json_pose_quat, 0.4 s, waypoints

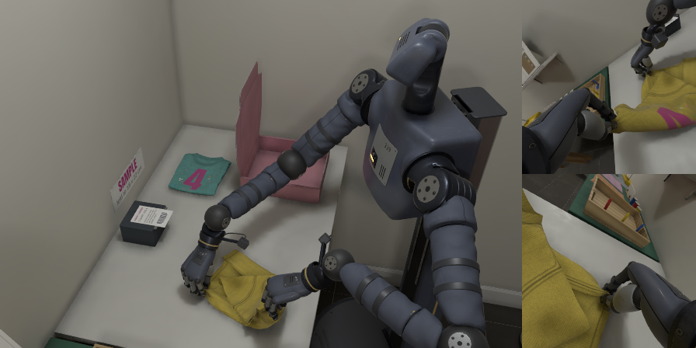R 607 14 18, 0 0 -100, 70 71 0, 0, tips 17 38 125, 22 53 126, 9 51 126, -13 47 122, -28 49 109. L 439 213 162, 17 -4 -99, -96 23 -17, 0, tips 17 -39 124, 22 -53 126, 8 -50 125, -13 -47 122, -28 -49 109. Base. Camera 639 1026 1264, -15 -76 -63, -98 19 0
{"right": {"position": [0.607, 0.014, 0.018], "rotation": [0.001, 0.381, 0.925, 0.001], "gripper": 0.000, "thumb": [0.017, 0.038, 0.125], "index": [0.022, 0.053, 0.126], "middle": [0.009, 0.051, 0.126], "ring": [-0.013, 0.047, 0.122], "little": [-0.028, 0.049, 0.109]}, "left": {"position": [0.439, 0.213, 0.162], "rotation": [0.054, -0.619, 0.781, -0.068], "gripper": 0.000, "thumb": [0.017, -0.039, 0.124], "index": [0.022, -0.053, 0.126], "middle": [0.008, -0.050, 0.125], "ring": [-0.013, -0.047, 0.122], "little": [-0.028, -0.049, 0.109]}, "base": [0.000, 0.000, 0.000]}

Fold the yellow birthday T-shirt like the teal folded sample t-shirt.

{"right": {"position": [0.600, 0.001, 0.059], "rotation": [-0.001, 0.397, 0.918, -0.002], "thumb": [0.021, 0.082, 0.100], "index": [0.018, 0.025, 0.112], "middle": [0.005, 0.038, 0.119]}, "left": {"gripper": 0.001, "thumb": [0.021, -0.079, 0.101], "index": [0.019, -0.028, 0.114], "middle": [0.005, -0.039, 0.119]}}
